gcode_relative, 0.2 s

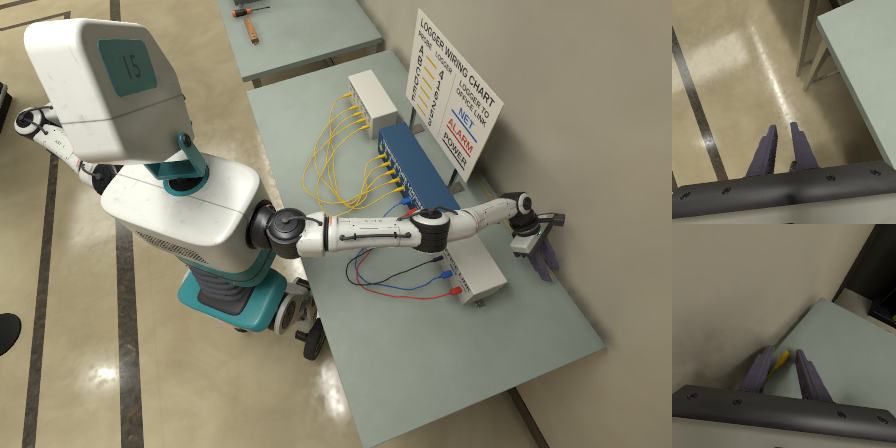R 303 -902 29, -25 -67 -70, -94 35 1, 41. L 391 360 161, 28 13 -95, 42 -91 0, 24. Base. Camera -204 -493 973, 42 22 -88, 35 -93 -7

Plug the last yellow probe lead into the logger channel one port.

T1 G91 G1 X-0.9 Y-0.9 Z-8.6
